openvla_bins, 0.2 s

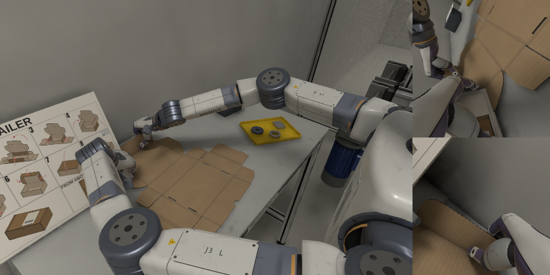R -239 23 1065, -22 75 62, -81 -50 32, 0, tips 27 38 124, 18 52 122, 3 52 125, -12 55 120, -27 60 109. L -277 133 907, -37 65 67, -53 44 -72, 96, tips 19 11 124, 21 -104 124, 4 -98 125, -13 -105 121, -28 -120 90. Base. Camera 675, 7 -82 -57

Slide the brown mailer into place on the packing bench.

126 128 129 128 125 126 0 128 128 128 128 128 128 128 128 128 128 128 128 128 128 128 128 128 128 128 128 128 216 128 128 128 128 128 128 128 128 128 128 128 128 128 128 128 128 128 128
